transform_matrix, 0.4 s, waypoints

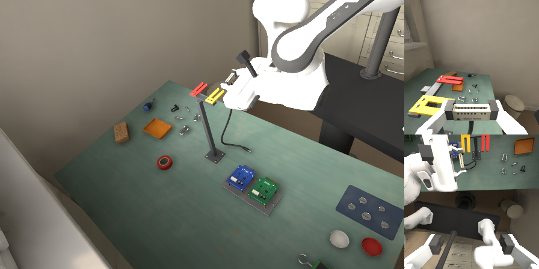R 447 -177 536, 7 10 -99, 16 -98 -9, 80. L 574 -101 329, 30 -95 -6, -95 -31 6, 45. Camera 962 443 837, -27 -62 -74, -78 59 -21
right matrix: 0.985 0.160 0.072 0.447 0.152 -0.983 0.099 -0.177 0.087 -0.086 -0.992 0.536; gripper: 0.080
left matrix: 0.076 -0.950 0.302 0.574 -0.041 -0.306 -0.951 -0.101 0.996 0.060 -0.062 0.329; gripper: 0.045

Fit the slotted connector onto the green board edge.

right matrix: 0.984 0.160 0.073 0.447 0.152 -0.983 0.098 -0.177 0.087 -0.086 -0.992 0.536
left matrix: 0.402 -0.793 0.457 0.558 -0.173 -0.556 -0.813 -0.045 0.899 0.248 -0.361 0.283; gripper: 0.034
